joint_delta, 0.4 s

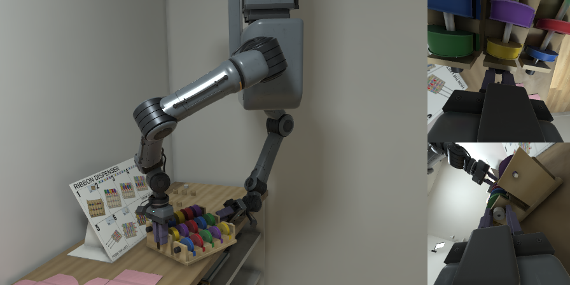R joints -33 23 -26 73 -18 56 35, 175 -124 67, 72 70 0, 48 -49 -73, 32. L joints 66 14 -118 85 -54 -20 24, 373 69 70, 1 0 -100, -70 72 -1, 19. Torso joints 761. Base. Camera 205 1434 677, -2 -98 -20, -100 2 -3

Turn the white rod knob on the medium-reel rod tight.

R508520449506591506312484 L499500500499501501499481 B500500500
